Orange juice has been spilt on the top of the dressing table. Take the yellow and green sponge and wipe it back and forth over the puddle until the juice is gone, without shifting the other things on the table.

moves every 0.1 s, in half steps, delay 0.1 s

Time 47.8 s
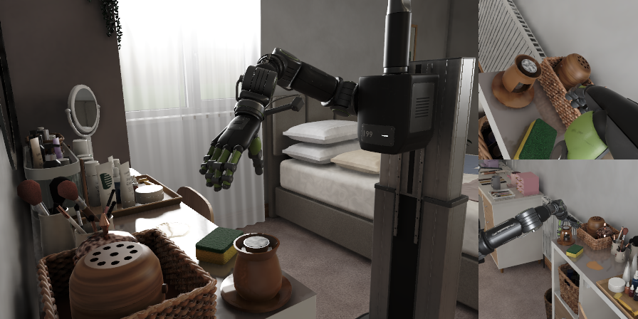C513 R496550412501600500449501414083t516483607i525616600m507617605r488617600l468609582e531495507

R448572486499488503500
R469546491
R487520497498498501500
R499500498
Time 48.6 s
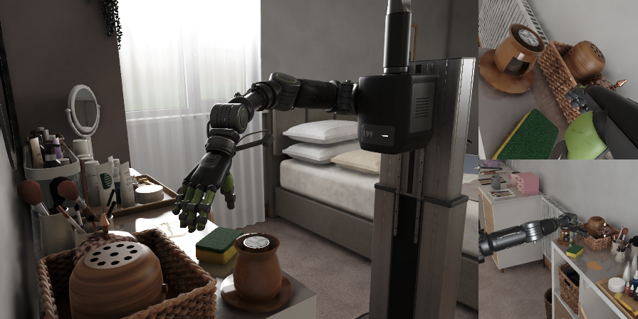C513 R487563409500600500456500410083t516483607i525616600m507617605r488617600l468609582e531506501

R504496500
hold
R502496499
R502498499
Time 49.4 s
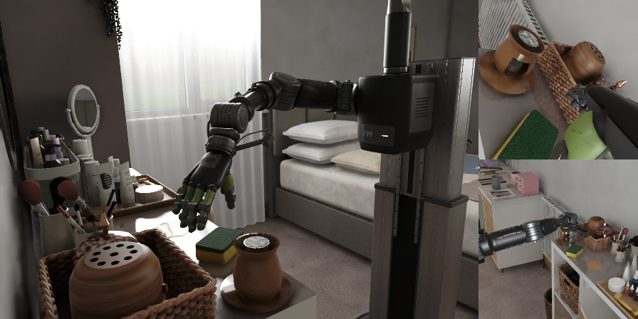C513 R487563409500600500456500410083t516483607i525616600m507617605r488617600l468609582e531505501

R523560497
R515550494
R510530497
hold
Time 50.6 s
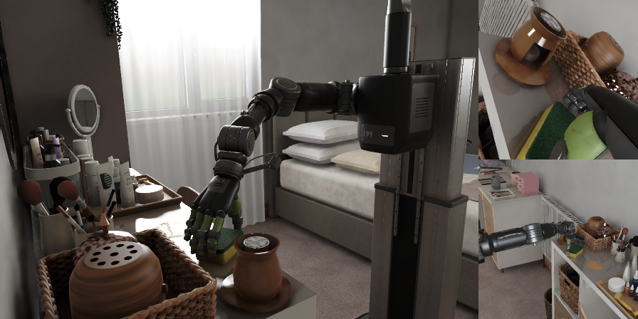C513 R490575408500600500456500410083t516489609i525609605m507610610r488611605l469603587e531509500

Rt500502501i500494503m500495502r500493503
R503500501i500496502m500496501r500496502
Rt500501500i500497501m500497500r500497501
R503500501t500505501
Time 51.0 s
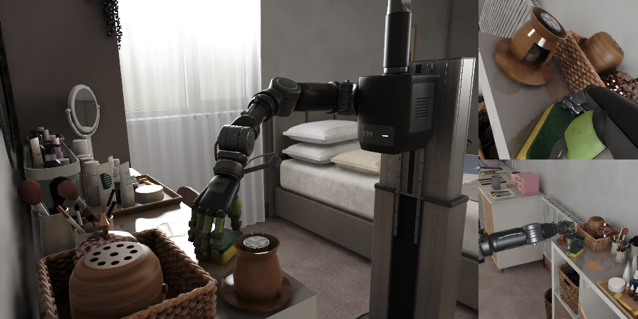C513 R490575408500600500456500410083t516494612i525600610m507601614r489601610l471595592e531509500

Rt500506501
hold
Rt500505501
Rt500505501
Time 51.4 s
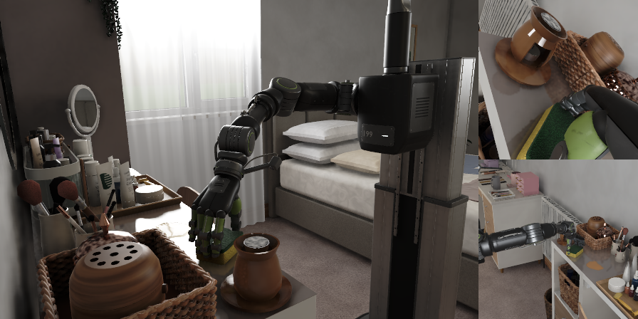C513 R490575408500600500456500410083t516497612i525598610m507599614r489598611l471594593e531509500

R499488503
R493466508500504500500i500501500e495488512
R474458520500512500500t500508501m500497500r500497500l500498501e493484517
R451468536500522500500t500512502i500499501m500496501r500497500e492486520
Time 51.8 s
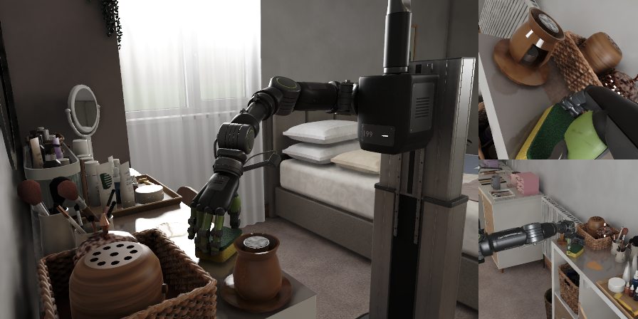C513 R490573409500600500455500411083t516498613i525599610m507599614r489597612l471594593e531508501

R432488551500528500500t500516501i500496501m500495501r500498500e490496521
R426498554500530500500t500512501i500497501r500500499
R432504551500528500500r500501499
R446502544500524500500t500506500r500501499
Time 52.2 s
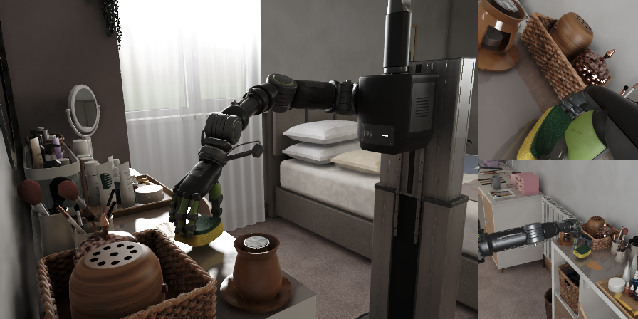C513 R477569418500600500440500420074t516507614i525597611m506596615r489593613l472591594e529507505

R464500530501518502500t500504500r500500498l500499500
R484498513t500502500
Rt500501500i500501500
Rt500501500m500498500r500499499
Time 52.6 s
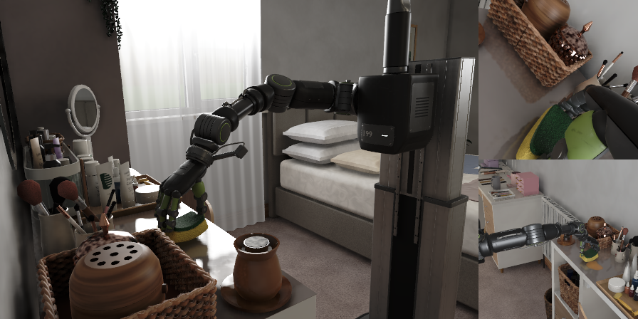C513 R469570424500600500430500428073t517507614i525597611m506596615r489593612l472589595e529507506

Rt500501500
R504502500t500501500
R503518501t500501500
R502534499m500499500
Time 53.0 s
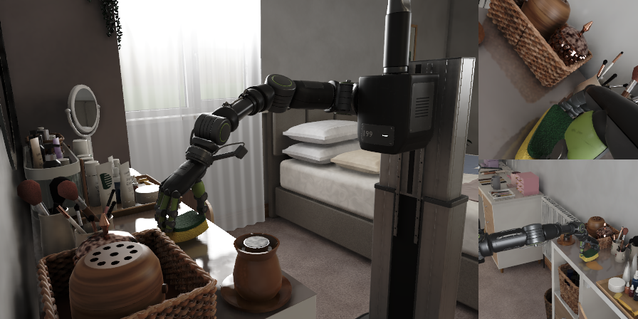C513 R469570424500600500431500428076t517504614i525597611m506595614r489594611l472588595e529507506

R502534499
R499522503
R490510523i500501500
R475506547
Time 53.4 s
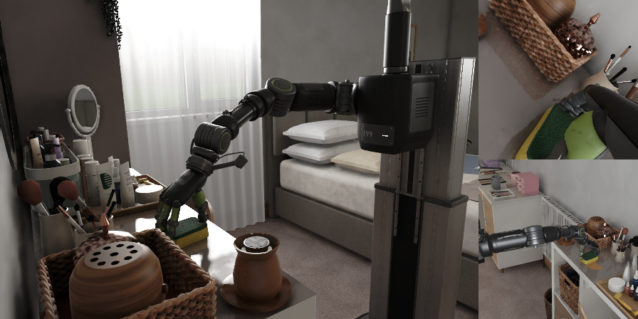C513 R468576424500600500431500428079t517501613i525598611m506596614r489594611l472588595e529510505

R457504569t499504500
R450502582r500498501
R448502587
R451502584
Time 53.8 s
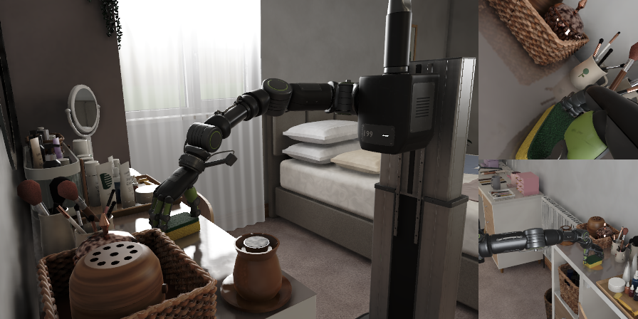C513 R461576436500600500431500428081t518501613i525599610m506596614r489594611l472588595e526510512

R454502576e491520539
R464504561
R490502519
R521502471
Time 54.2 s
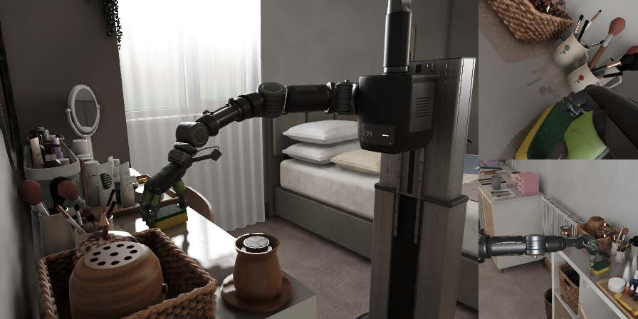C513 R452576450500600500431500428081t518501613i525599610m506596614r489594611l472588595e524512520

R544502437
R555502420
R557500414
R557500414
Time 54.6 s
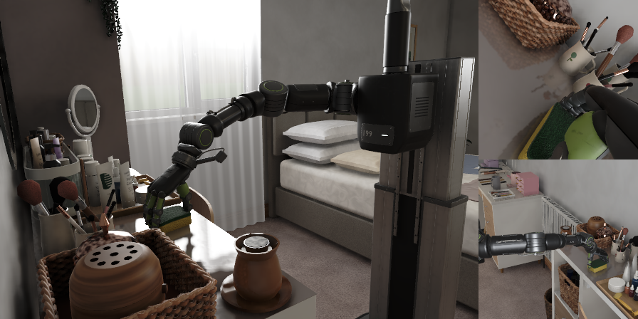C513 R458576441500600500430500428081t516500612i525599610m506596614r488594611l472588595e525511516

R554502427
R548502444
R520502487e501500502
R492500533
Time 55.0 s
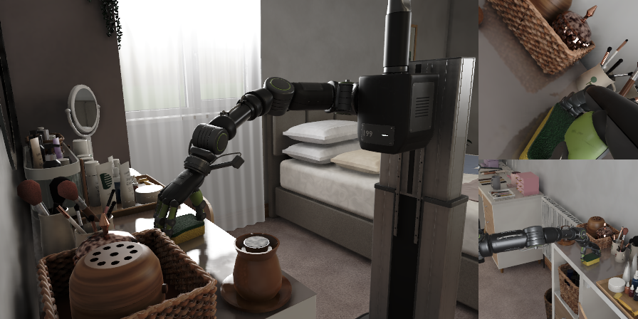C513 R468576427500600500431500428081t516500612i525599610m506596614r488594611l472588595e528509507

R467502567
R455502582
R448502587
R449502585
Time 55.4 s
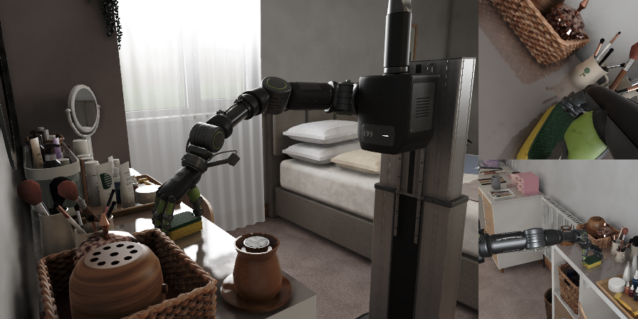C513 R463576436500600500431500428081t517500613i525599610m506596614r489594611l472588595e526509514

R453502578
R464502561
R491502518
R521502471
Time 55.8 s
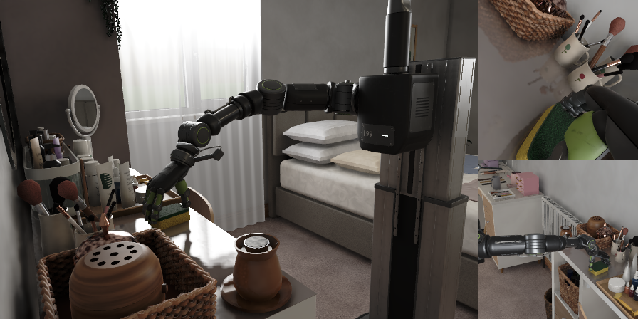C513 R454576451500600500431500428081t517500613i525599610m506596614r489594611l472588595e524510522

R543502435e505496470
R555502420
R559502413
R558500416
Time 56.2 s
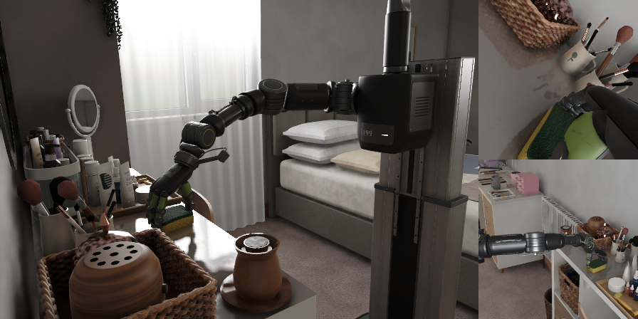C513 R459576442500600500430500428081t516500612i525599610m506596614r488594611l472588595e525509518

R551500424
R544500437
R527502461
R513502482
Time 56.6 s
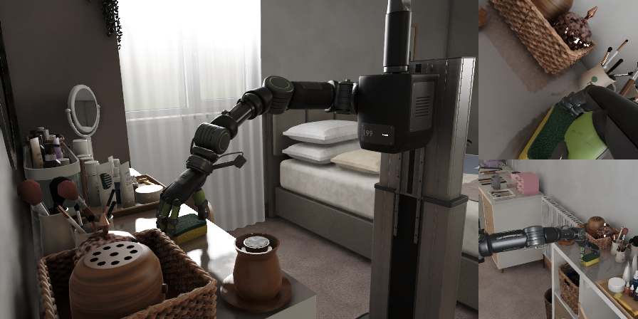C513 R469576427500600500431500428081t516501612i525599610m506596614r488594611l472588595e528508508

R505502497
hold
hold
R508482494500498500500
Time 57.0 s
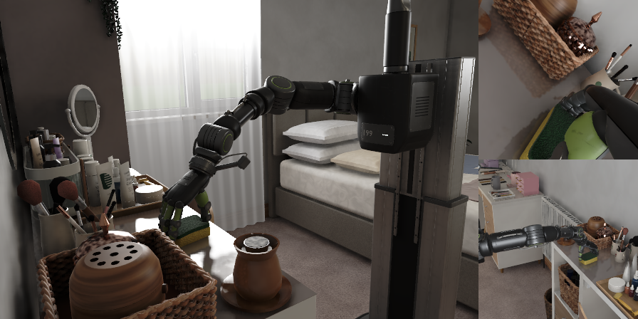C513 R470576425500600500431500428081t516500612i525599610m506596614r488594611l472588595e528508507

R514464488500494500500
R531462473500486500500
R549474459500480500500e503498489
R561488448500474500500
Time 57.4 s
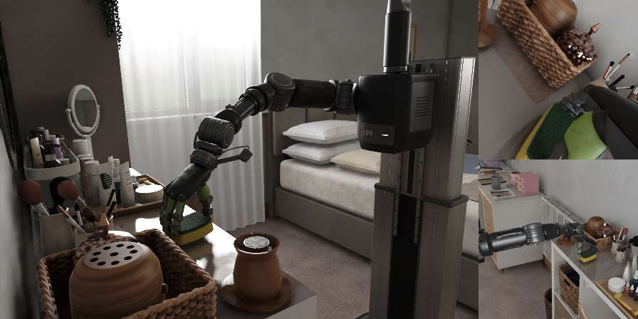C513 R472571423500600500434500425081t516501613i525599610m506596614r488594611l472588595e529505507

R563496447500472500500
R562502445500472500500
R557508450500476500500
R542520465500484500500
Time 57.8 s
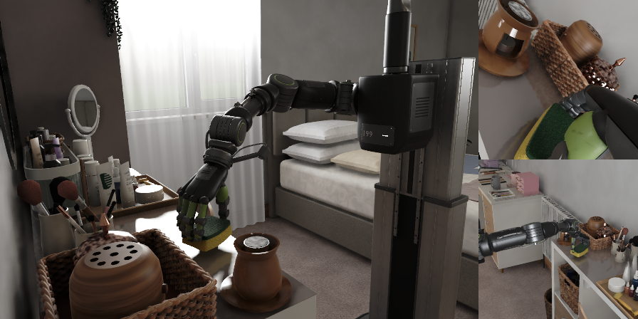C513 R486570411500600500451500413080t516501613i525599610m506596614r488594611l472588595e531508501

R522530482498490501500
R508524494
hold
R503500501
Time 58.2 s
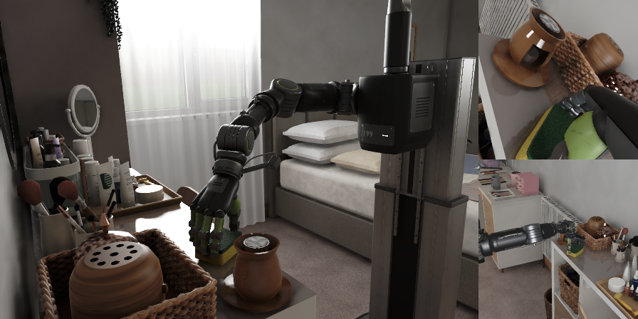C513 R490575407500600500457500410080t516501613i525599610m506596614r488594611l472588595e532510499

hold
hold
Rt500502501i500502500m500500499r500501500l499504498
Rt500494499i500508496m500509497r500509497l498511494
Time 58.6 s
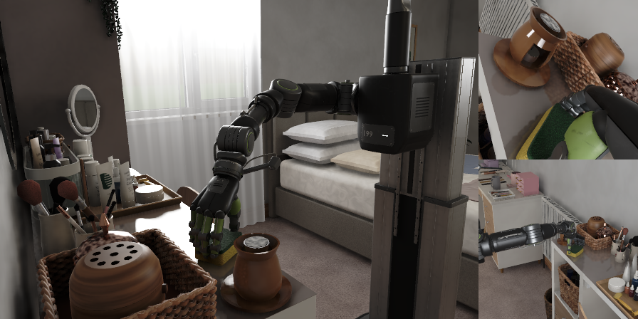C513 R490575407500600500457500410080t516501613i525599610m506596614r488594611l472588595e532510499

Rt500485496i500512493m500515494r500518492l497518489
Rt500485495i500514492m500518492r500520490l496519487
Rt500487495i500513492
Ri500508494m500508496
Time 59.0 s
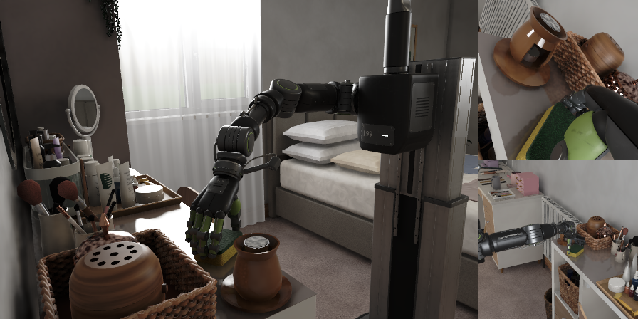C513 R490575407500600500456500410083t516489610i525607607m506609609r488609605l470603587e532510499

Rt500497498i500506495l499503497
Ri500505495l499503497
Ri501505496
Ri501504496
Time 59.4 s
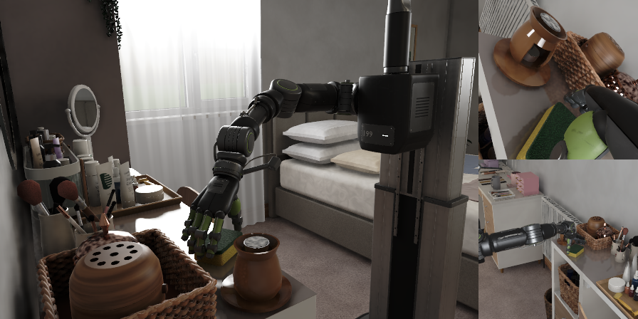C513 R490575407500600500456500410083t516483607i525613603m506617605r488617601l468609582e532510499

Ri501504497
Rt500499500i500503497
Ri500503497
Ri500503497
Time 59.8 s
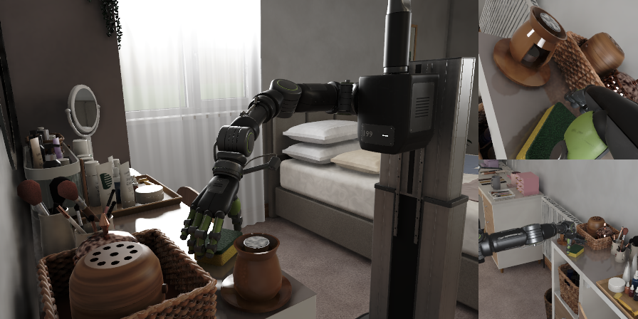C513 R490575407500600500456500410083t516483607i525615602m506617605r488617601l467611580e532510499

Ri500503497
Ri500503497
Ri500503497
Ri500503497
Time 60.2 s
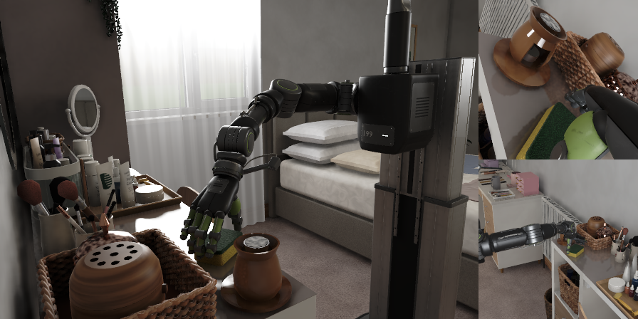C513 R490575407500600500456500410083t516482607i525615602m506617605r488617601l467611580e532510499

Ri500503497
Ri500503497
Ri500502497
Ri501502497
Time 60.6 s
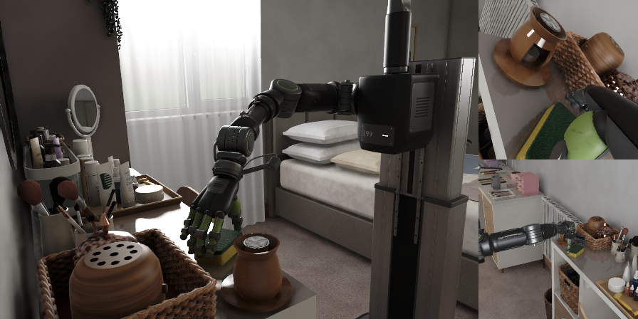C513 R490575407500600500456500410083t516482607i525615602m506617605r488617601l467611580e532510499

Ri501502497
Ri501503497
Ri500503497
Ri500503497
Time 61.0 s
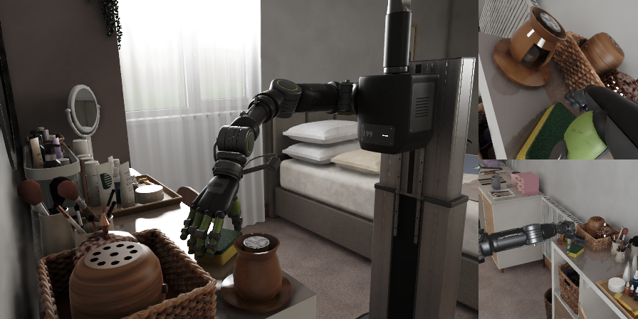C513 R490575407500600500456500410083t516482607i525615602m506617605r488617601l467611580e532510499

Ri500502497
Ri500502497
Ri500502497
Ri500503497
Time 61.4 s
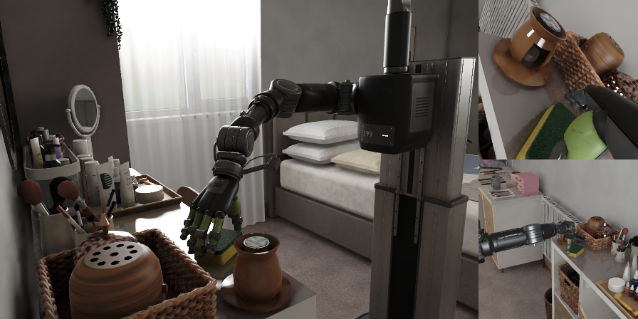C513 R490575407500600500456500410083t516482607i525615602m506617605r488617601l467611580e532510499

Ri500503497
Ri500503497
Ri500502497
Ri500502497
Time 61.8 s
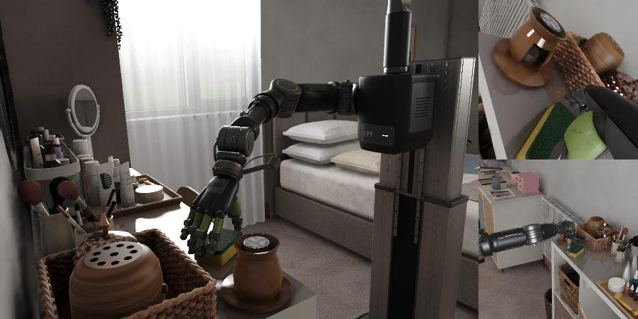C513 R490575407500600500456500410083t516482607i525615602m506617605r488617601l467611580e532510499

Ri500502497
Ri501503497
Ri501503497
Ri501503497
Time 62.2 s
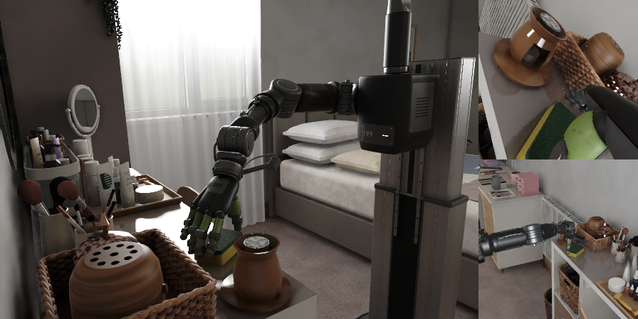C513 R490575407500600500456500410083t516482607i525615602m506617605r488617601l467611580e532510499

Ri500502497
Ri500502497
Ri500502497
Ri500503497
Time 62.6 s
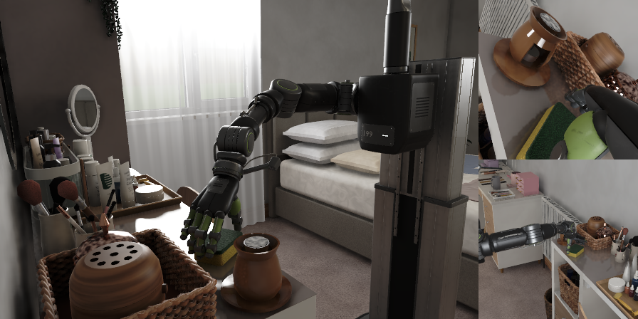C513 R490575407500600500456500410083t516482607i525615602m506617605r488617601l467611580e532510499

Ri500503497
Ri500503497
Ri500502497
Ri500502497
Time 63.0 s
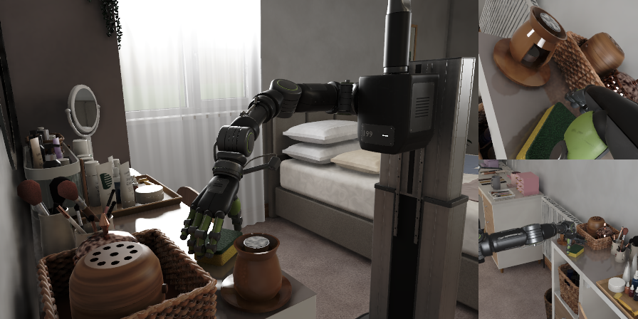C513 R490575407500600500456500410083t516482607i525615602m506617605r488617601l467611580e532510499

Ri500502497
Ri500503497
Ri500503497
Ri501503497
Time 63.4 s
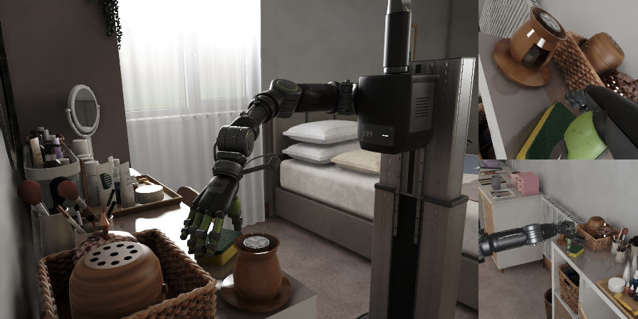C513 R490575407500600500456500410083t516482607i525615602m506617605r488617601l467611580e532510499

R502484499i501502497
R502458499i501502497
R506430503i500502497
R515412508i500503497e494456523
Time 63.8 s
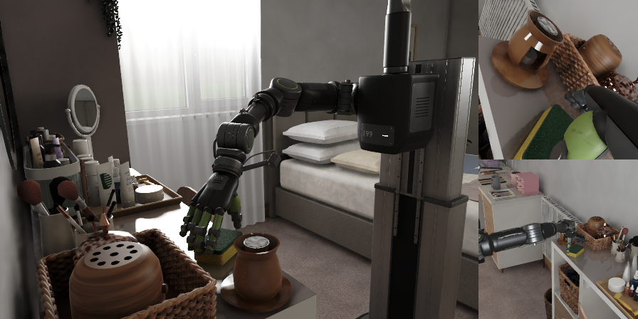C513 R490572407500600500456499410083t516482607i525615602m506617605r488617601l467611580e532508499

R530408518i500503497
R549414529i500503497
R564426541i500502497
R577438548i500502497
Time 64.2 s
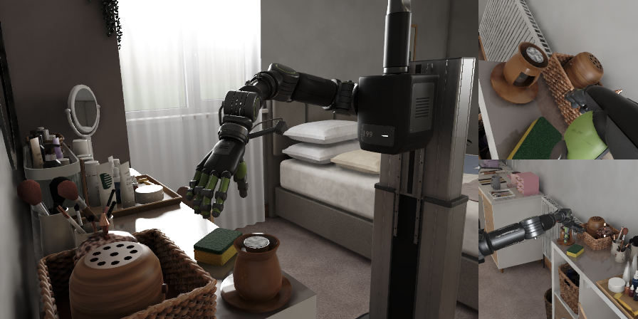C513 R495555410499600499456499410083t516482607i525615602m506617605r488617601l467611580e530497507

R576450546i500502497e506448560
R565462538i500503497
R541476524i500503497
R519490510i500503497
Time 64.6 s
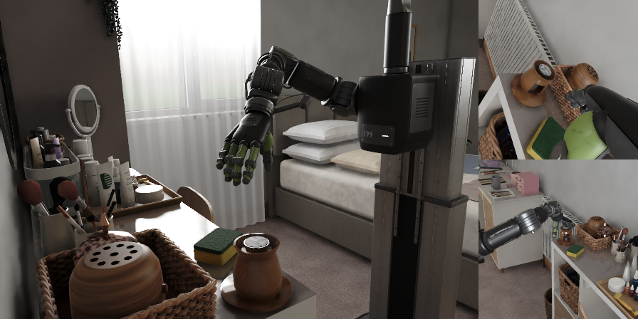C513 R509544419499600499456499410083t516482607i525615602m506617605r488617601l467611580e532485519

Ri500502497
Ri501502497
Ri501502497
R503498501i501503497
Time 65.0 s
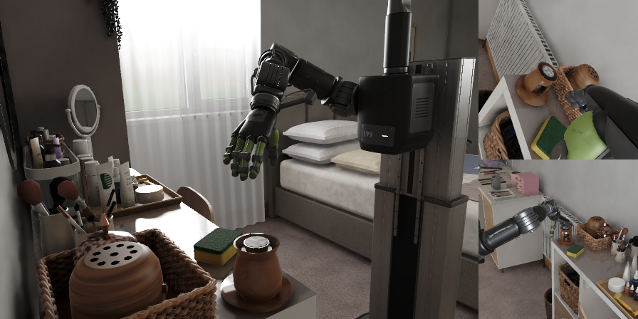C513 R511543420500600500456499410083t516482607i525615602m506617605r488617601l467611580e532484520

Ri500503497
Ri500503497
Ri500502497
Ri500502497
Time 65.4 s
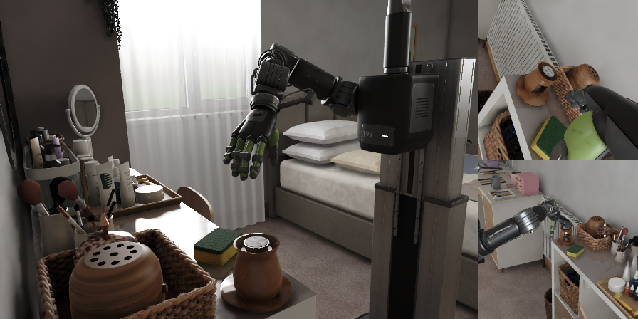C513 R511543421500600500456500410083t516482607i525615602m506617605r488617601l467611580e532484521

Ri500502497
Ri500503497
Ri500503497
Ri500503497
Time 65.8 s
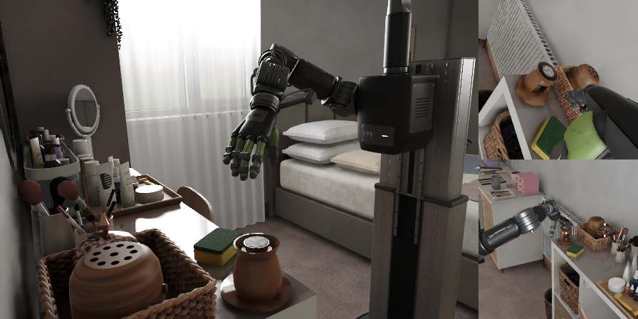C513 R511543421500600500456500410083t516482607i525615602m506617605r488617601l467611580e532484521

Ri500502497
Ri500502497
Ri500502497
Ri501503497
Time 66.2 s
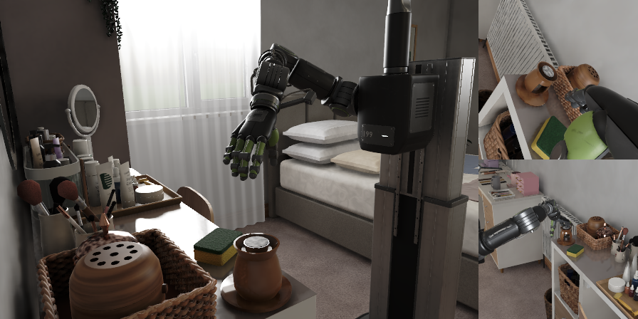C513 R511543421500600500456500410083t516482607i525615602m506617605r488617601l467611580e532484521

Ri501503497
Ri501503497
Ri500502497
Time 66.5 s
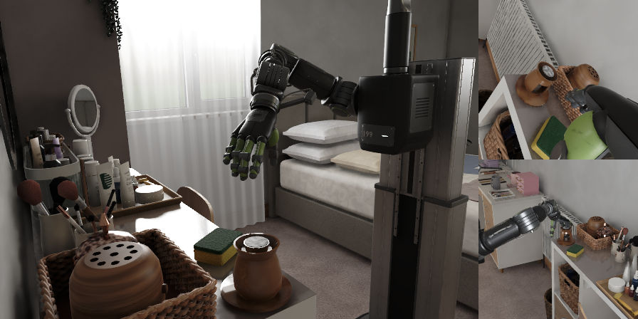C513 R511543421500600500456500410083t516482607i525615602m506617605r488617601l467611580e532484521

Ri500502497
Ri500502497
Ri500503497
Ri500503497
Ri500503497
Ri500502497
Ri500502497
Ri500502497
Ri500503497
Ri500503497
Ri501503497
Ri501502497
Ri501502497
Ri500502497
Ri500503497
Ri500503497
Ri500503497
Ri500502497
done
